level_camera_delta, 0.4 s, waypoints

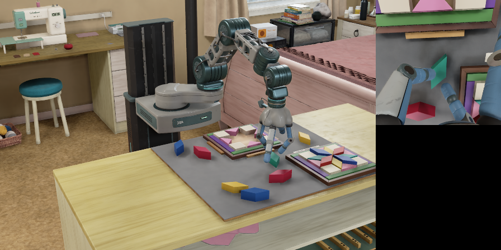R 280 760 1599, 0 100 0, 93 0 -36, 21, tips 0 -20 157, 124 0 138, 0 20 157, -124 0 139. Base. Camera 825, -1 38 92, 100 3 0

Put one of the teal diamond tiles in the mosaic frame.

R500516500500500500501t500499500i501500500m500500500r500500500 B500500500
